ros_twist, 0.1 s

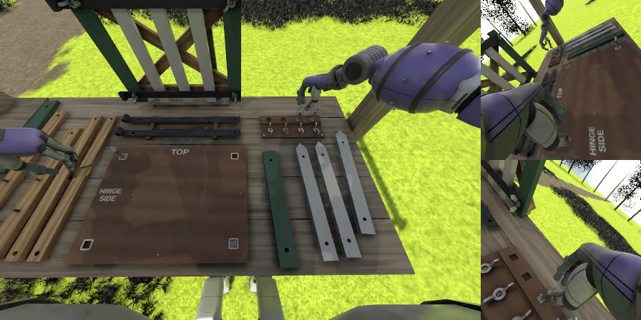R 618 -240 916, 0 1 -100, 92 39 0, 20, tips 15 30 125, 24 64 125, 6 64 125, -10 40 66. L 311 430 991, 0 0 -100, -50 87 0, 20, tips 15 -29 124, 24 -64 125, 7 -65 126, -10 -40 66. Base. Head 0 60. Camera 138 0 1333, 50 0 -87, 0 -100 0

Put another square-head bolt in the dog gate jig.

right_twist: {linear: {x: 0.000, y: 0.008, z: -0.041}, angular: {x: -0.04, y: 0.00, z: 0.00}}
right_gripper: {position: 0.020}
right_thumb: {thumb_x: 0.000, thumb_y: 0.000, thumb_z: 0.000}
right_index: {index_x: 0.000, index_y: 0.000, index_z: 0.000}
right_middle: {middle_x: 0.000, middle_y: 0.000, middle_z: 0.000}
right_ring: {ring_x: 0.000, ring_y: 0.000, ring_z: 0.000}
left_twist: {linear: {x: 0.000, y: 0.000, z: 0.000}, angular: {x: 0.00, y: 0.00, z: 0.00}}
left_gripper: {position: 0.020}
left_thumb: {thumb_x: 0.000, thumb_y: 0.000, thumb_z: 0.000}
left_index: {index_x: 0.000, index_y: 0.000, index_z: 0.000}
left_middle: {middle_x: 0.000, middle_y: 0.000, middle_z: 0.000}
left_ring: {ring_x: 0.000, ring_y: 0.000, ring_z: 0.000}
cmd_vel: {linear: {x: 0.000, y: 0.000}, angular: {z: 0.00}}
head: {pan: 0.00, tilt: 0.00}
